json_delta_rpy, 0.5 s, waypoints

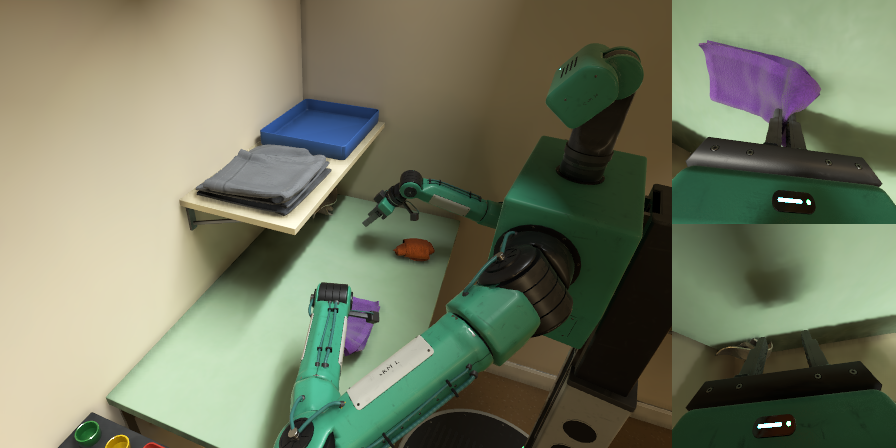R 621 -310 113, 61 11 -79, -17 99 1, 50. L 457 170 80, 15 -33 -93, -18 92 -35, 7. Base. Camera 63 836 953, 43 -71 -56, -85 -53 2

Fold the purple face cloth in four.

{"right": {"position": {"x": 0.1, "y": 0.0, "z": -0.1}}, "left": {"position": {"x": -20.7, "y": 70.6, "z": 0.6}, "rotation": {"roll": -1.4, "pitch": -1.6, "yaw": 0.4}, "grip": 0.04}}
